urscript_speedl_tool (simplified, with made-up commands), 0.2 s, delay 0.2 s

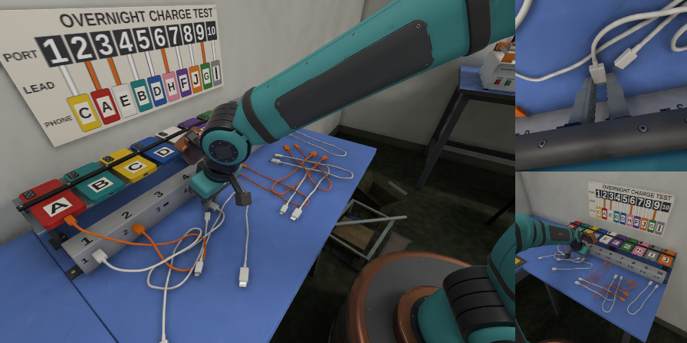R -124 387 406, -32 92 23, -58 0 -81, 15. Camera 403, -1 59 80, 100 2 0

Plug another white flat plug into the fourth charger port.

speedl(in_tool([-0.102, 0.001, -0.005, -0.02, -0.10, -0.05]), a=5)
rq_move(239)
